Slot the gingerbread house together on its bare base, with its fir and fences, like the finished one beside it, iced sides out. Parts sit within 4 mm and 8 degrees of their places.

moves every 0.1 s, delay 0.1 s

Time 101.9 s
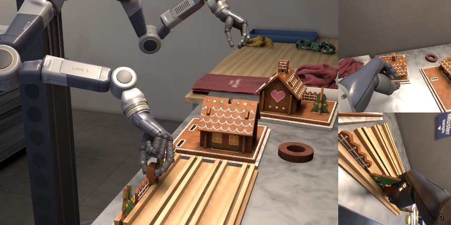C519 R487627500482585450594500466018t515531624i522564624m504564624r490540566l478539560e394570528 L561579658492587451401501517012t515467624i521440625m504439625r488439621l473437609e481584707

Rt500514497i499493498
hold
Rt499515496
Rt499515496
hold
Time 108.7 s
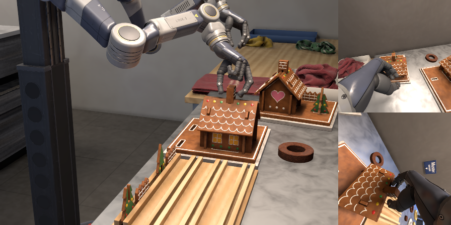C519 R543595559479587455592502461041t515518624i524575625m506575625r490540566l478539560e470558542 L561579659492587451401501517012t515467624i521440625m504439625r488439621l473437609e481584707

R498480500
R495472497t500505500i500496500m500496500
R489471494i500499500m500499500e501489490
R476486486499499500500t500507499i499497500m500497500r500500498l501500499e488498482
R465505479t500502499i500499500m500499500r500500499l501500500
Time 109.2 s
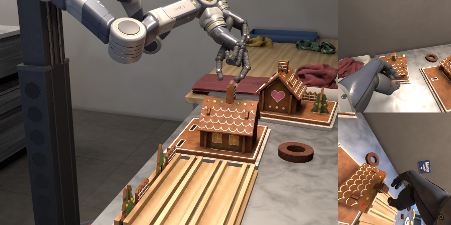C519 R540583558480587455592501462031t515524624i524570625m506571625r490540566l478539560e471555539 L561579659492587451401500517012t515467624i521440625m504439625r488439621l473437609e481584707

R461518476499499500500t501507498i500496499m500496499r500500499l500500499
R463524477498499500500t500498500i501500500m500500501r500500501l500500501
R465528479t500497501m500500501
R466530480499499500500i500501501e458516487
R467530481499499500500e456513488
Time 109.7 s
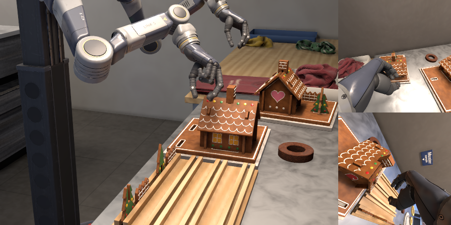C519 R520595545481586452593500463027t515526624i524569625m506569626r490540566l479539560e450564529 L561579659492587451401501517012t515467624i521440625m504439625r488439621l473437609e481584707

R468530481499499500500e455511491
R468531481499499500500e456509494
R470532482499499500500e459506495
R476530486e467503497
R483527490
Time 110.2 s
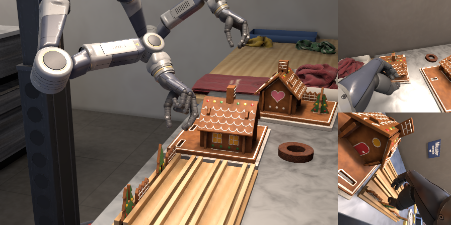C519 R503613535482585450594500465028t515525624i524569626m506569626r490540566l479539560e425570524 L561579659492587451401501517012t515467624i521440625m504439625r488439621l473437609e481584707

R490521495
R495515498
R498507500
hold
hold
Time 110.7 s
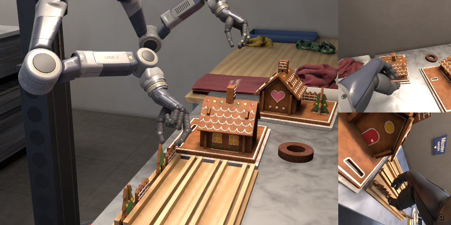C519 R499622534482585450594500465028t515525624i524569626m506569626r490540566l479539560e418571525 L561579659492587451401500517012t515467624i521440625m504439625r488439621l473437609e481584707

hold
R500505499499499500500t500505500i500494500m500494500
R500511499
R500514500t500505500
R500515501t500503499i500498499m500498499l500500499
R499513501t500508498i499496499m500496498r500500498l500500498
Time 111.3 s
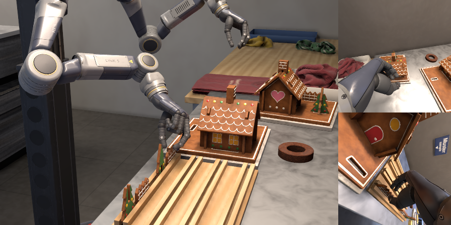C519 R499626533482584449594500466018t515530624i524563626m506563626r490540566l479539560e418572525 L561579659492587451401501517012t515467624i521440625m504439625r488439621l473437609e481584707

R498510500t500501500i500499500m500499500r500500499l500500499
R499505500t500503499i500498499m500498499r500500499
Rt500497501i500502500m500502501r500500501l500500501
hold
Ri500502501
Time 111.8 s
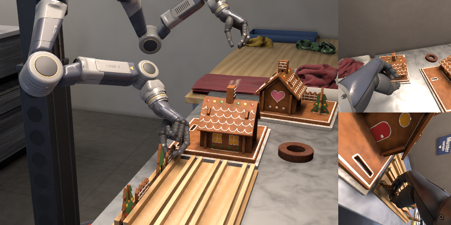C519 R499630533482584449594500466011t515534623i523560624m506561624r490540565l478539559e418573527 L561579659492587451401501517012t515467624i521440625m504439625r488439621l473437609e481584707

hold
hold
Rt501510499i498493498m498493497
hold
Rt501511498i498493498m499493497
Rt502513496i499493497m500493496
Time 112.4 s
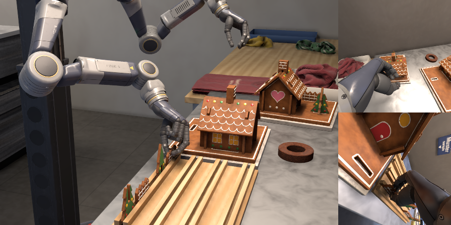C519 R499630533482584450594500466004t516538624i522557624m504557623r490540566l478539559e418573527 L561579659492587451401501517012t515467624i521440625m504439625r488439621l473437609e481584707

Rt502515494i499493497
Ri499493497m499494497
hold
Ri500493497
hold
hold
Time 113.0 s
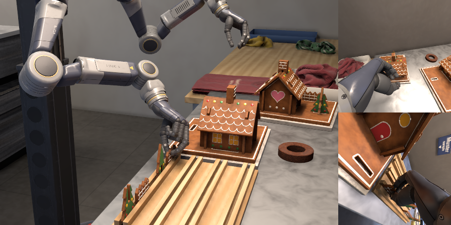C519 R499630533482584450594500466002t516539623i521556623m503556622r490540566l478539559e418573527 L561579659492587451401501517012t515467624i521440625m504439625r488439621l473437609e481584707

R499495500
R499490500
R499485500
R499483500
R499485500e503495495
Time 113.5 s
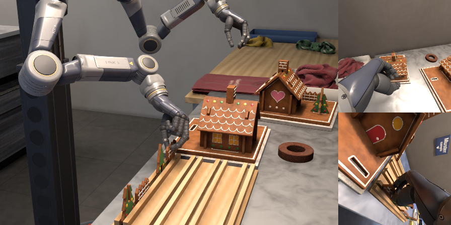C519 R499625533482585450594500466002t516539623i522556623m503556622r490540566l478539559e418572526 L561579659492587451401501517012t515467624i521440625m504439625r488439621l473437609e481584707

R499488501
R499493501
hold
hold
hold
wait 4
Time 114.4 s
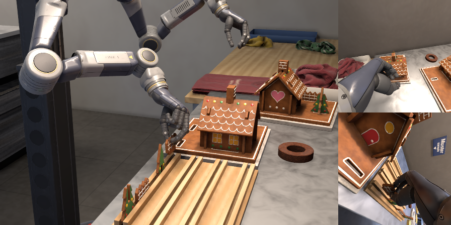C519 R499621533482584449594500466002t516539623i522556623m503556622r490540566l478539559e418571524 L561579659492587451401501517012t515467624i521440625m504439625r488439621l473437609e481584707

R502499509
R504497519501499501500
R506496530502498501500
R509496538502498501500
R510498541501498502500e529510518
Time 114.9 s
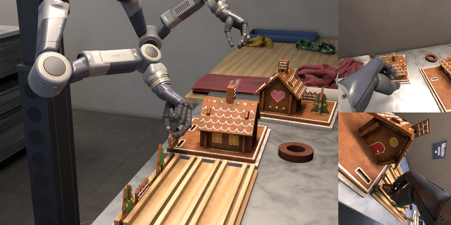C519 R502620543482585451595501468002t516539623i522556623m503555622r490540566l478539560e423574527 L561579658492587451401501517012t515467624i521440625m504439625r488439621l473437609e481584707

R509501540501498502500e529509518
R507506533502498501500e521508516
R504510523
R502511511
R500511503
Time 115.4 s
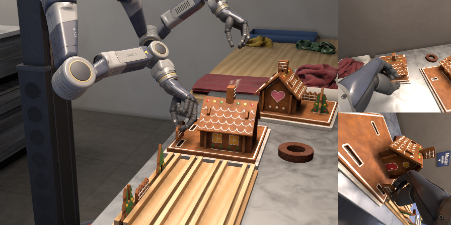C519 R507623561482586452596504471002t516539623i522556623m503555622r490540566l478539560e436579536 L561579659492587451401500517012t515467624i521440625m504439625r488439621l473437609e481584707

R499507500
hold
hold
hold
R499501499501499500500
R499503498
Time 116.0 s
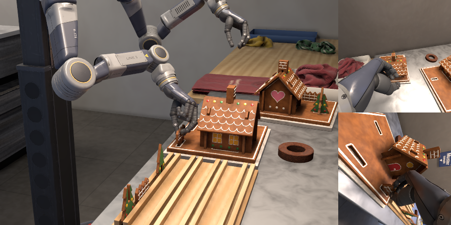C519 R507626561482586452596504471002t516539623i522556623m503555622r490540566l478539560e436579537 L561579659492587451401501517012t515467624i521440625m504439625r488439621l473437609e481584707

R499505499
R499506500500500501500
R499507500
R499508500500500500500
hold
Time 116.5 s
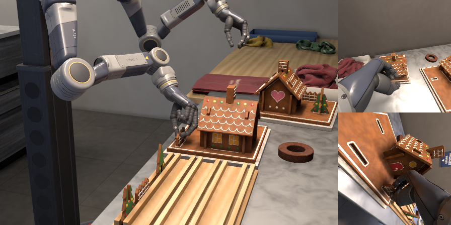C519 R507628560481586453596505472002t516539623i522556623m503555622r490540566l478539560e435580537 L561579659492587451401501517012t515467624i521440625m504439625r488439621l473437609e481584707

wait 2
Rt501507498i500496499m500498499
R499501500t500501500i500499500m500499500
R499500500t500499500i500502500m500501500
Rt500498500i500503500m500503500
Rt500497500i500504500m499504500
Rt500490500i500508501m500509501
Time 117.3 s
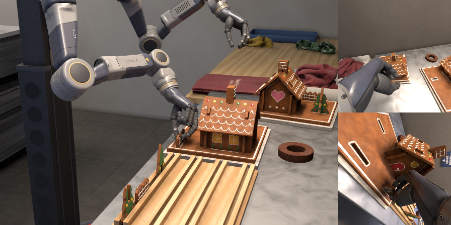C519 R507629561481586453596505472006t515536624i522558623m503557622r490540566l478539560e435580538 L561579659492587451401500517012t515467624i521440625m504439625r488439621l473437609e481584707

Rt500490500i501507501m502508502
Rt500492500i501506501m502507502
R499497500i501503501m503504502
R497489499i501502501
R495479496
